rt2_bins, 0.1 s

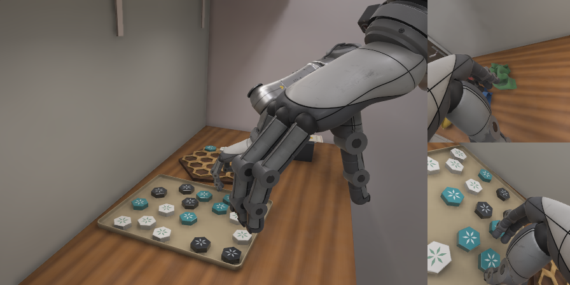R 457 -532 60, 0 -1 -100, 82 -58 0, 49, tips 13 18 135, 26 83 136, 7 84 136, -10 43 71. L 613 5 351, 0 0 -100, -100 0 0, 104, tips 9 10 133, 25 -112 135, 6 -113 135, -11 -113 131. Base. Camera 793 254 514, -31 -88 -36, -95 32 4

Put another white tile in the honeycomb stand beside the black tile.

0 131 142 127 130 128 138 135 128 128 128 128 128 128 128 128 128 128 128 128 128 128 128 128 128 128 0 128 128 128 128 128 128 128 128 128 128 128 128 128 128 128
